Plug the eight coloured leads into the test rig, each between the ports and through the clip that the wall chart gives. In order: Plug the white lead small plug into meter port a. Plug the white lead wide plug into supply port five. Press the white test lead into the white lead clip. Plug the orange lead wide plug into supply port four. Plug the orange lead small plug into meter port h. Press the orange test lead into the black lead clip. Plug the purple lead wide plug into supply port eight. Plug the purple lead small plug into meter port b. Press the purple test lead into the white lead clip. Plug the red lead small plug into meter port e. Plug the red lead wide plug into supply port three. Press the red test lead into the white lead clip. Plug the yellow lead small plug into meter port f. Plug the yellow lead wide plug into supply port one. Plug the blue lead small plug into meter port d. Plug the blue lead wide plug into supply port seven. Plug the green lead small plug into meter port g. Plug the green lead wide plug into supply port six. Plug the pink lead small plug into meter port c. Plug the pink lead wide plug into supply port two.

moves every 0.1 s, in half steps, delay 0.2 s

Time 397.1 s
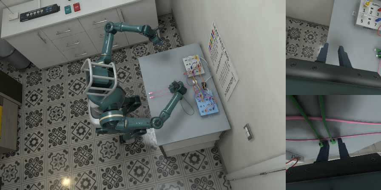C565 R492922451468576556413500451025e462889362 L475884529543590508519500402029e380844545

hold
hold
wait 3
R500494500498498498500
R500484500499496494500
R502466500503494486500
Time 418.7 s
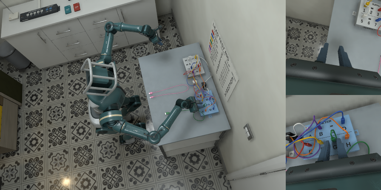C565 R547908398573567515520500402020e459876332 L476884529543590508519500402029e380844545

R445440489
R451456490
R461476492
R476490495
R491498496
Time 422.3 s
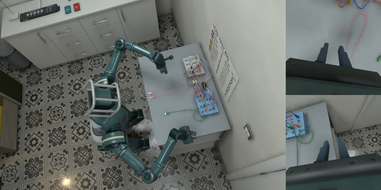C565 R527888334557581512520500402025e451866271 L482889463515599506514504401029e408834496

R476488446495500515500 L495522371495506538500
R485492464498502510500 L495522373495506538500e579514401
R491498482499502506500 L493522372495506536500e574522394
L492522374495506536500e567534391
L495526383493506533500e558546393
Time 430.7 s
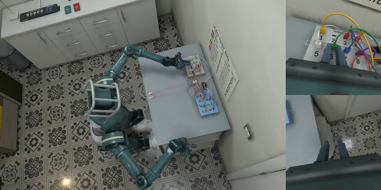C565 R518884315543590508519500402025e443864264 L530913494584551517520500402015e415861501

hold
L500518500
L500512500
L500504500
L500496500
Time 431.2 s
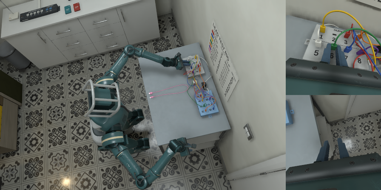C565 R518884315543590508519500402025e443864264 L530915494584551517520500402015e415863501

L500494500
hold
hold
R492502511500500502500 L500494500500500500510
R482506527498498508500 L500496500500500500509
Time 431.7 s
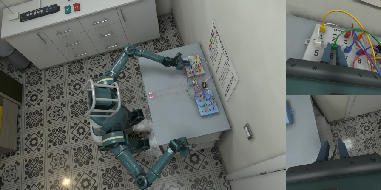C565 R518884316542590508519500402025e443864264 L530914494583553516520500402015e415862501

R470510549495498513500 L498496500
R460514569494498519500 L496504501
R446516589493498525500e548484548 L490496500e491492504
R437518602490498531500e555482562 L480486496e484488509
R434518607489498533500e559482575 L469470494e470482517
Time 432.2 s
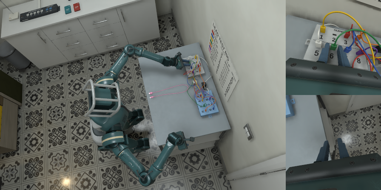C565 R511886327532594506521499402025e448863268 L530914494583553516520500402024e415861501

R433520609491498533500e552470578 L457458491e459478520
R431520609491498533500e543456580 L442440493499500504500
R430518608491498533500e540460587 L432430493498500510505
R431516611492496531500e534460594 L421428497496500522500
R433518609494496531500e531470602 L413436499495500534500
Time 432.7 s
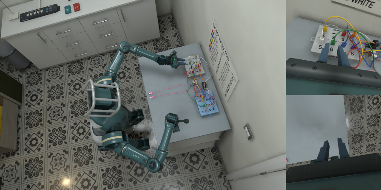C565 R494891355504600497523497403025e461856287 L519903492582554516520500402024e406856505

R433516609493498533500e528488607 L402444501493500544500
R433516609493498533500 L398454500490500549500
R433516611491498533500e514500615 L402462501490500549500
R433514611494498531500e505498617 L416468500491502543500
R433514611494498531500e497510620 L439476500493502533500
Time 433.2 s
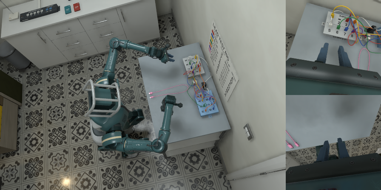C565 R476895384476596490527497404025e469851314 L495888492560579513520500402029e391847508

R436516608494498531500 L459486500496500522500
R439522600494498529500 L480494500498500512500
R445528591495498526500 L494496501
R455540575496498522500
R466548560496500518500
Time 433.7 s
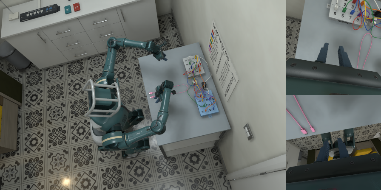C565 R459900412450585483529498404025e468855345 L483884492543590508520500402029e388844508

R475552542499500514500
R482550527500500510500
R491538516499500506500
R494524511
R497512505
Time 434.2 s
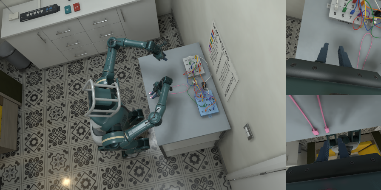C565 R452912424439577481530500405025e462866362 L483883492542590508520500402029e388844508

hold
hold
hold
R499510504502506502500
R498522508502512502500
R498532508500514502500
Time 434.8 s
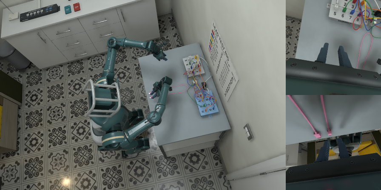C565 R451914425439577481530500404025e461868364 L483884492543590508520500402029e388844508

R501534506500512500500
R501528504500508500500
R500518502
R500508500
R500504500
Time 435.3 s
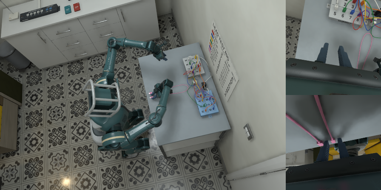C565 R451922427436576487520500402025e462872363 L483884492542590508520500402029e388844508

hold
R500502500500500500475
hold
hold
hold
hold
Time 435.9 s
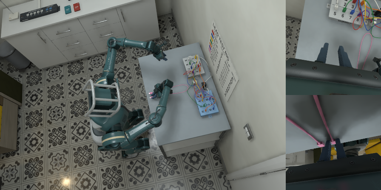C565 R451922426436576487520500402012e462873363 L483883492543590508520500402029e388844508

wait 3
R500496500500500498500
R502486500501500494500
R511470496504498489500
R525458489507494485500
R545448478513488478500
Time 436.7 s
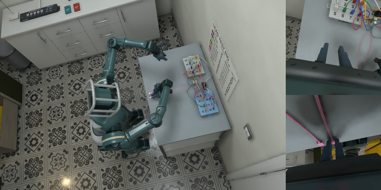C565 R451920426439578488520500402011e462872362 L483884492542590508520500402029e388844508

R563440470516484471500
R582436459519480465500
R595436454520474461500
R602436451518472461500
R603436451516472458500
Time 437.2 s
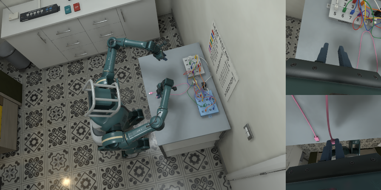C565 R467906419461592492534507406011e466859353 L483883492543590508520500402029e388844508

R607442454512476458500
R612450459511480455500
R618466468509492455500
R625478478509502455500
R631492485511512455500
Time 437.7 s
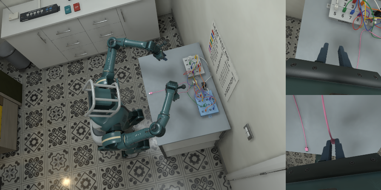C565 R495891407499600500555500417011e467846339 L483883492543590508520500402029e388844508

R635500490515520454500
R636506492517524454500
R638506495519524455500
R637506497522524453500
R633506496523522454500
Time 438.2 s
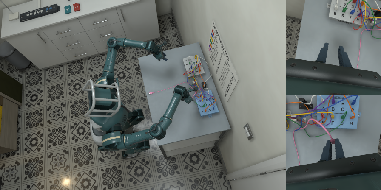C565 R529889404538592508541491409011e468845336 L483883492543590508520500402029e388844508

R623510496525518458500
R609514497523516464500
R582526498518512473500
R557538501512508482500
R531548500508504489500
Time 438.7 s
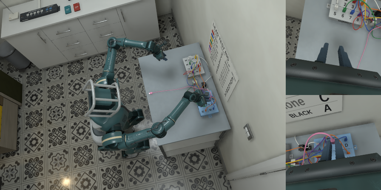C565 R560891402570570514523497403011e469854340 L483883492543590509520500402029e388844508

R510552502
R498550500
R494546499
R495536497
R495528497
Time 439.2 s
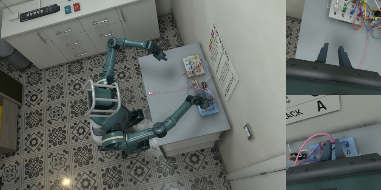C565 R566902402575565516520500402011e470862342 L483883492543590508520500402029e388844508

R496518499e500500498
R498514500
hold
hold
R500500500500502500500
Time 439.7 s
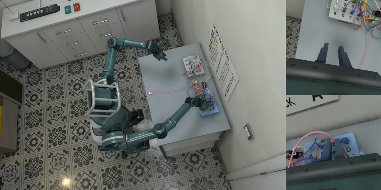C565 R565908401575565516520500402011e470863341 L483883492543590508520500402029e388844508

hold
hold
hold
R496506501
R493510503
R495512503
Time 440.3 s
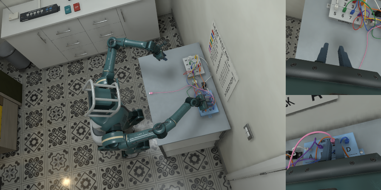C565 R565908401575565515519500402011e470864341 L483884492543590508520500402029e388844508

R500512502
R502514502
R502516502
R500520500
R500526500
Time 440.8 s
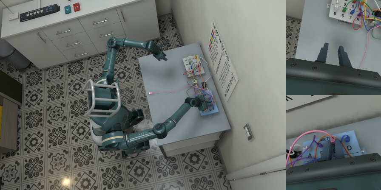C565 R564910402575565515519500402011e470865341 L483883492543590508520500402029e388844508

R500532500
R500536500
R500536500
hold
R500524500
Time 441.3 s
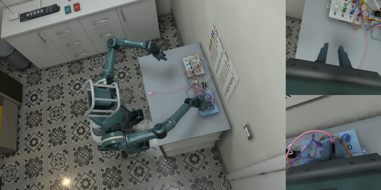C565 R564912402576563515519500402011e470866341 L483883492543590508520500402029e388844508

R500516500
R500508500
R500502500
R500500500
L500500500
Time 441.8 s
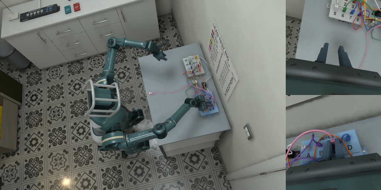C565 R565912402576564515520500402011e470866341 L483884492543590508520500402029e388844508

hold
hold
R498500500500500500510 L494504491501500506500
R498502500500500500509 L487508481502502513500
L478514465502504523500
L469522451502506531500
